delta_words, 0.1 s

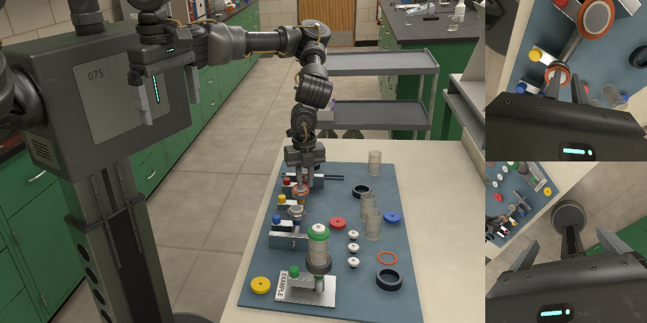R -154 242 701, 0 100 0, -62 0 -78, 110. L 131 622 1019, 0 100 0, 99 0 11, 21. Camera 738, -4 46 89, 100 9 0

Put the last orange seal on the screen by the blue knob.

R right 0 tipaway 0 L right 1 up 1 away 2 tipaway 0
